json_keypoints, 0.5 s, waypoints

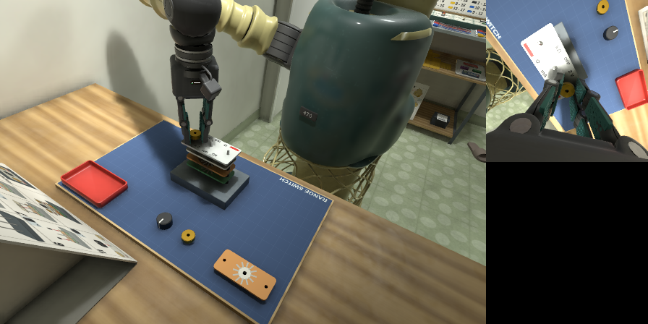R 608 -42 940, 0 0 -100, 83 -55 0, 22. Camera 927 346 1291, -59 -47 -65, -68 73 10
{"arm": {"points": [608.1, -42.4, 1060.0, 590.9, -30.4, 940.0, 626.0, -53.6, 940.0]}}

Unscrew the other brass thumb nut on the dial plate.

{"arm": {"points": [608.3, -42.6, 1060.5, 586.4, -27.4, 940.6, 630.7, -56.9, 940.5]}}
